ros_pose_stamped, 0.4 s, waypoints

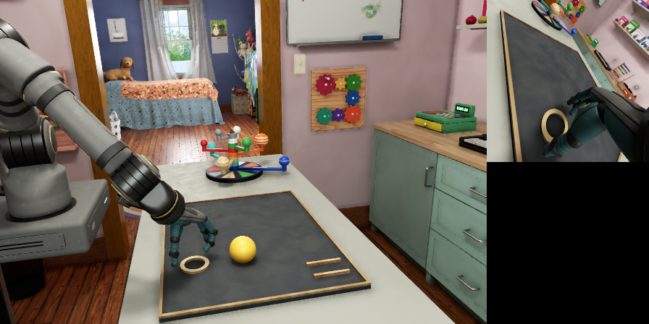R 398 -206 39, 0 0 -100, 82 57 0, 66, tips 13 -4 104, 16 84 105, 3 65 101. Base. Camera 406 -877 421, 14 95 -29, 99 -16 -5
pose: {position: {x: 0.3984, y: -0.2057, z: 0.0390}, orientation: {x: -0.464, y: -0.886, z: -0.001, w: 0.002}}
gripper: {position: 0.0661}
thumb: {thumb_x: 0.0127, thumb_y: -0.0042, thumb_z: 0.1045}
index: {index_x: 0.0164, index_y: 0.0841, index_z: 0.1055}
middle: {middle_x: 0.0032, middle_y: 0.0649, middle_z: 0.1011}
base: {forward: 0.0000, left: 0.0000, turn_left: 0.000}

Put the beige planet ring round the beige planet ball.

pose: {position: {x: 0.3984, y: -0.2058, z: 0.0391}, orientation: {x: -0.464, y: -0.886, z: 0.001, w: 0.002}}
gripper: {position: 0.0602}
thumb: {thumb_x: 0.0127, thumb_y: -0.0104, thumb_z: 0.1033}
index: {index_x: 0.0132, index_y: 0.0881, index_z: 0.1040}
middle: {middle_x: 0.0047, middle_y: 0.0363, middle_z: 0.0635}
base: {forward: 0.0000, left: 0.0002, turn_left: 0.000}
